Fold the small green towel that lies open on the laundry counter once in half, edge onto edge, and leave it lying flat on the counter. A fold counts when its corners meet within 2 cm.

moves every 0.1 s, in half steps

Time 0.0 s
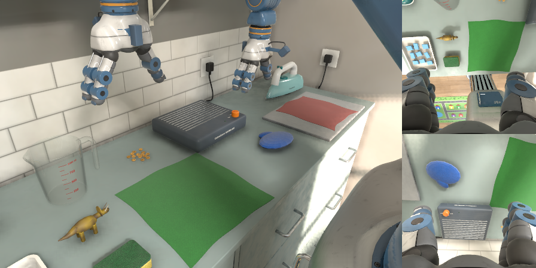C529 R543568452500600500432500427115t500428616i515570617m485570617e587475401 L469545376500600500568500573114t500572616i515429617m485429617e511470315

Li500501500m500501500
R498504496500506500500t500505500i500494500m500494500 L501506498500506500500t500495500i500506500m500506500
R495512491500514500500t500511500i500488500m500488500 L503518500500514500500t500488500i500512500m500512500
R488526480500526500500t500511500i500489500m500489500 L504538501500526500500t500488500i500511500m500511500
R481538472500538500500t500510499i500490499m500490499 L507556501500538500500t500490499i500511499m500511499
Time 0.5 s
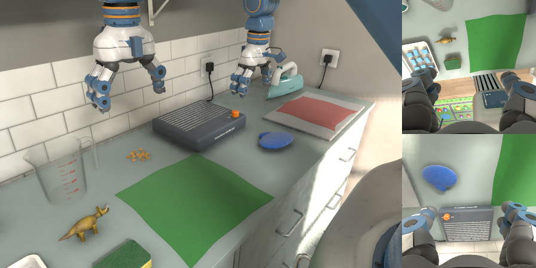C529 R541572449500600500422500437098t500439617i515559618m485559618e585476400 L470551377500600500578500563097t500561616i515441618m485441618e510471315

R479546466500546500500t500510499i500490499m500490499 L509566502500548500500t500490499i500511499m500511499
R475548463500550500500t500511500i500489500m500489500 L510572503500552500500t500489500i500511500m500511500
R475550463500554500500t500501500i500499500m500499500 L510574503500554500500t500498500i500502500m500502500
R475552463500554500500t500506500i500495500m500495500 L509576502500554500500t500492500i500507500m500507500
R475552463500554500500t500502500i500498500m500498500 L509576502502554501500t500496500i500504500m500504500
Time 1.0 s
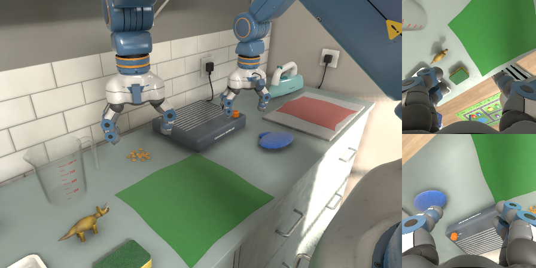C529 R534586440500600500402500482079t500448616i515550618m485550618e575480397 L472571378500600500598500518076t500550616i515452617m485452617e505477319

R474552462500554500500t500504500i500496500m500496500 L510576503502554501500t500496500
R475552460502554501500i500498500m500498500 L512574501500554500500t500494500i500505500m500505500
R477550462502552501500t500508500i500493500m500493500 L512574501500554500500t500499500i500501500m500501500
R475550463500552500500t500502500i500498500m500498500 L509576502500554500500
R475552463500554500500t500503500i500497500m500497500 L509576502500554500500
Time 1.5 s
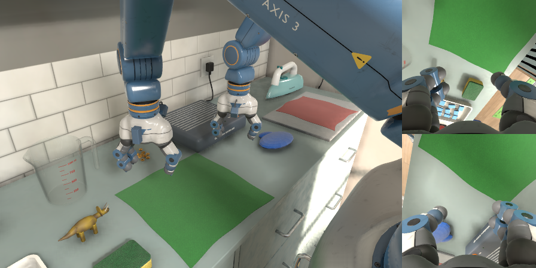C529 R528600429500600500405500532069t500454616i515545618m485545618e563487392 L475593378500600500594500466069t500547616i515455617m485455617e499487323

R474552462500554500500t500499500i500501500m500501500e452534470 L509576502500554500500i500499500m500499500
R477550462500554500500 L510574503501554498500
R475548463500552500500 L509572502501552498500
R479546466500548500500 L509568502502550501500
R482538471502538501500 L509556502502542501500
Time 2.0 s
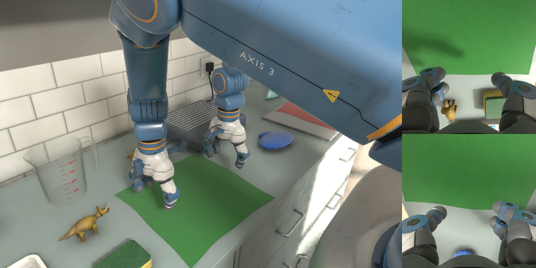C529 R521614420501600500431500572070t500453616i515546618m485546618e551496385 L477613379500600500567500426070t500547616i515455617m485454617e494501328

R488526480502528501500 L506538502500530500500
R493514489499516502500 L503522500500516500500
R496506495499506502500 Le494508498
L503500500
hold
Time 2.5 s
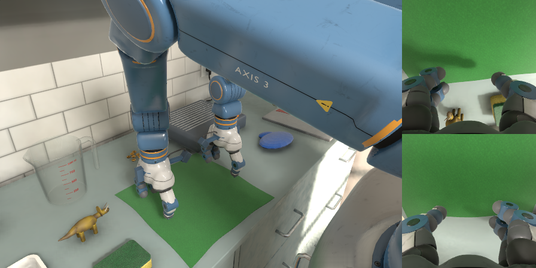C529 R519617418500600500439500579070t500453616i515546618m485546618e548499383 L478617379500600500559500419070t500547616i515454617m485454617e492505329

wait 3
R503498500 L501498498
hold
hold
R500500500 L501502498
R503516500 L503516500500502500500
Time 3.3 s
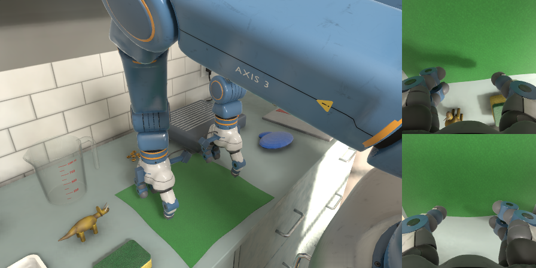C529 R520617418500600500439500579070t500453616i515546618m485546618e548499383 L478617379500600500559500419070t500547616i515454617m485454617e492505329

R506532499501502498500 L503532502
R504538501 L502538501
R502532501 L502534501
R500522500 L500522500
R501514498 L501512498
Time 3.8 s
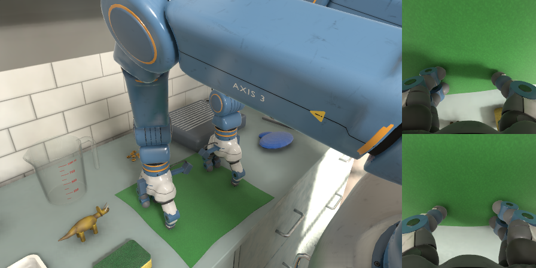C529 R520625418500600500440500580071t500453616i515546618m485546618e547506385 L478625380500600500558500419070t500548616i515455617m485455617e492512331

L501506498
Lm500499500
Rt500499500
Li500499500
hold
Rt500499500
R501506498 L500506497
R501504493 L499506492
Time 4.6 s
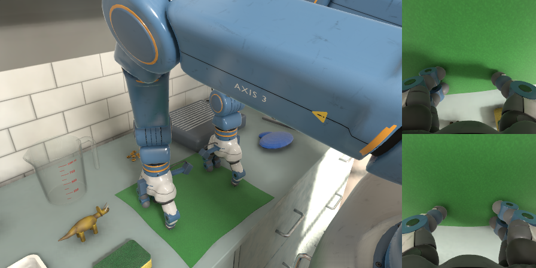C529 R520625418500600500440500580071t500453616i515546618m485546618e547506385 L479625379500600500558500419070t500547616i515454617m485454617e492512331

R498504483t500498500 L496506482
R498504470 L493506469t500501500
R497504462 L492506461
R497504465m500499499 L494506462m499500501
R498506473 L496506472m498500501
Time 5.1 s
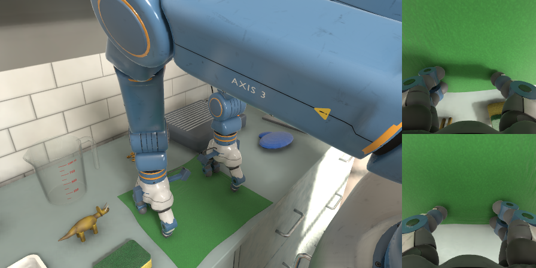C529 R519625411500600500440500580070t500454616i515546618m485546617e545504381 L477625373500600501558501418071t500547616i516453617m486452617e491509328

R499506484 L498506483t500502500
Rt500496501 Lm497502500
Rm500500501 L499506492497500500500t500502500m496503500
Lm496504500
L499506494m496504500
Rt500495500 Li500501500
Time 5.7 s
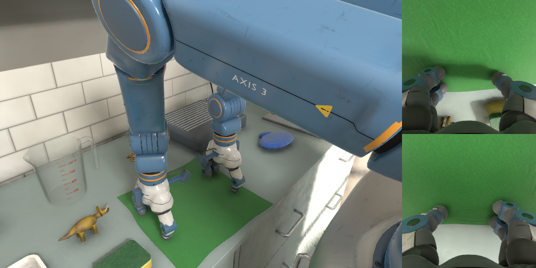C529 R519625410501600500440500580070t500454616i515546618m485546618e545504381 L477625372499600500558501418072t500548616i515453617m486452617e491508328

Lm496504500
R502506494 L499508492m496504500
R502506484 L501508483m496504500
R502506474t500495500 L499508472m497504500
R500506470 L499506469m497504500
R499506472m501501500 L498506470
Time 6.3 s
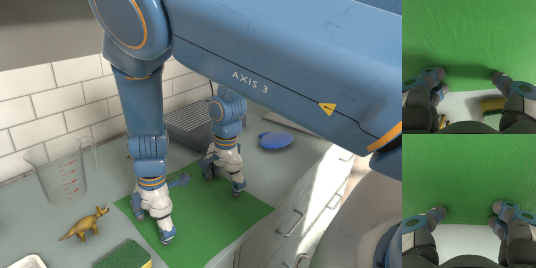C529 R519625407500600500440500580071t500452616i515546618m485545618e544503379 L477625368499600500558501418071t500548616i515454617m484454617e490507326

R501506483m501502500 L500508480m498504500
R502506491
Rm500503499 Lt500501501
Rt500497500
Rt500501500i500497500m500498500 L501506493t500498500i501503500m500505500
Rt500505500i500495500m500495500 Lt500495500i500505500m501506500
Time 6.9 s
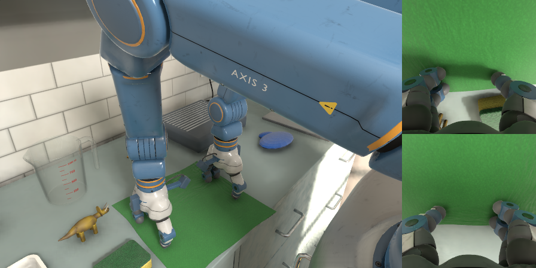C529 R519625405500600500440500580072t500451616i515546617m485545617e544503378 L477625367499600500558500418069t500547616i515455617m484455617e490506326

R501504498 Lm501505500
R501504498t500505500i500495500m500495500 Lt500495500i500505500m501505500
Rt500505500i500495500m500495500 L500506497t500495500i500505500m500505500
Rt500505500i500495500m500495500 Lt500495500i500505500m500505500
Rt500505500i500495500m500495500 Lt500495500i500505500m500505500
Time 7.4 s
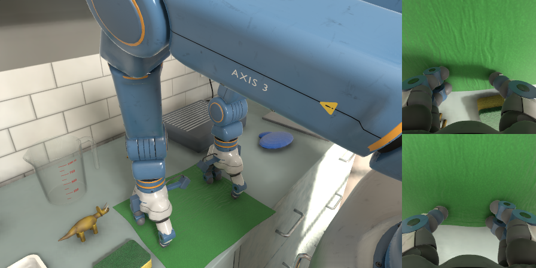C529 R519625404500600500440500580062t500455616i515541617m485539617e544503378 L477625366499600500558500418060t500543616i515460617m485460617e490506325

Rt500505500i500495500m500495500 L500504497t500495500i500505500m500505500
Rt500505500i500495500m500495500 Lt500495500i500505500m500505500
Rt500505500i500495500m500495500 Lt500495500i500505500m500505500
Rt500505500i500495500m500495500 Lt500495500i500505500m500505500
Rt500505500i500495500m500495500 L500506500t500495500i500505500m500505500
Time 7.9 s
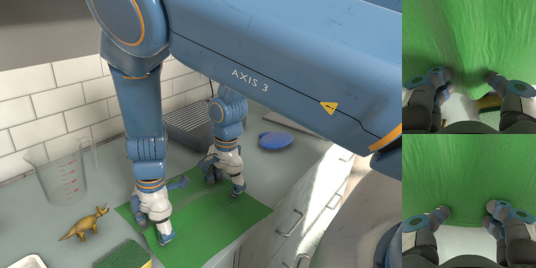C529 R519625404501600500440501580053t500459616i515536618m485533617e544503378 L477625366500600500558500418051t500539616i515466617m485465617e490506325

Rt500505500i500495500m500495500 Lt500494500i500505500m500505500
Rt500505500i500495500m500495500 L500504500i500505500m500505500
Rt500505500i500495500m500495500 Lt500494500i500505500m500505500
Rt500505500i500494500m500495500 Lt500494500i500505500m500505500
R499504502t500505500i500494500m500495500 Lt500494500i500505500m500505500
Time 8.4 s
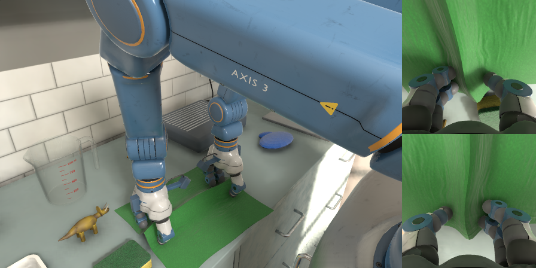C529 R519625404501600500440501580044t500462616i516530618m485527617e544503378 L477625366500600499558500418040t500534616i515472617m485471618e490506325

Rt500505500i500494500m500495500 Lt500494500i500505500m500505500
Rt500505500i500494500m500495500 Lt500493500i500505500m500505500
Rt500505500i500494500m500495500 Lt500493499i500505500m500506500
Rt500505500i500494500m500495500 Lt500493499i500505500m500506500
Rt500505500i500494499m500495500 Lt500493500i500506500m500506500
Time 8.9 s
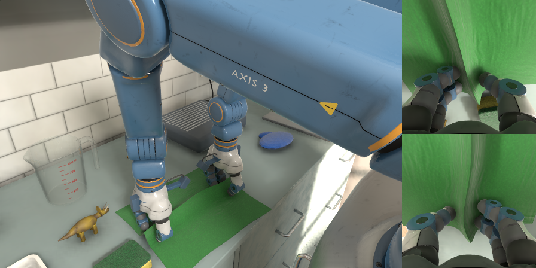C529 R519625404501600500440501580030t500468616i516522618m485520618e544503377 L477625366500600500558500418025t500526616i515479618m485478618e490506325

Rt500505500i500494499m500495500 Lt500494500i500506500m500506500
Rt500505500i500494500m500494500 Lt500494500i500506500m500506500
Rt500505500i500495500m500493501 L498504499t500494499i500506499m500506499
Rt500505500i500494500m500493502 Lt500494500i500507503m500508502
Rt500505500i500493502m500492501 Lt500494499i500507502m500507502
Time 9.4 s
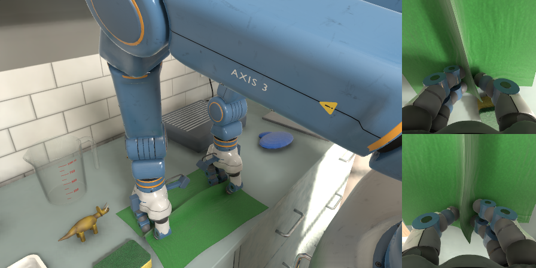C529 R519625405500600501440500580016t500474616i516515618m485511619e544503377 L477624366499600500558500418009t500519617i516488619m485487619e490506325

Rt500505500i500493502 Lt500494500i500507501m500508501
R504504498t500505500i500493500m500496499 Lt500493499i500500499
Rt500505500i500495499 L502506497t500493499i500499499m500505498
Rt500505500i500495498 Lt500497498i500498499
Rt500505500 Li500497500
